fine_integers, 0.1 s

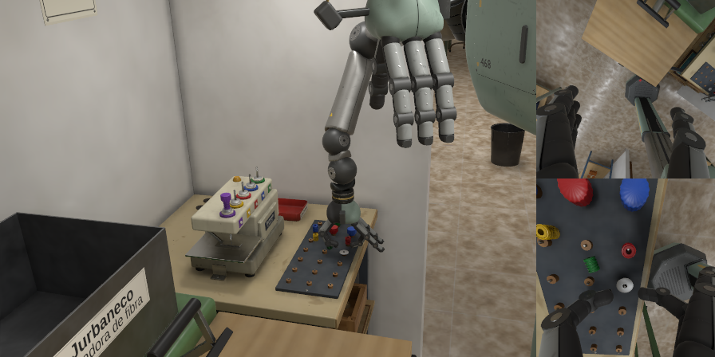R 302 -438 25, -1 0 -100, -95 33 1, 31, tips 0 -25 129, 23 101 131, 0 23 131, -23 101 131. L 443 300 624, 0 0 -100, 0 -100 0, 126, tips 0 76 145, 23 -74 147, 0 -74 147, -23 -74 147. Base. Camera 678 895 803, -12 -92 -37, -99 16 -7
30212,-43811,2544,18218,-25548,-74,3068,0,-2506,12893,2303,10064,13099,0,2332,13062,-2303,10090,13076,44253,30050,62362,31415,10,-22,12610,0,7572,14487,2303,-7407,14654,0,-7407,14654,-2303,-7407,14654,0,0,0

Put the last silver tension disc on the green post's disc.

30141,-43815,1352,18220,-25554,-76,3003,0,-2397,12895,2303,10289,12884,0,2237,13058,-2303,10258,12913,44251,30059,62357,31409,10,-7,12610,0,7572,14487,2303,-7407,14654,0,-7407,14654,-2303,-7407,14654,1,3,1
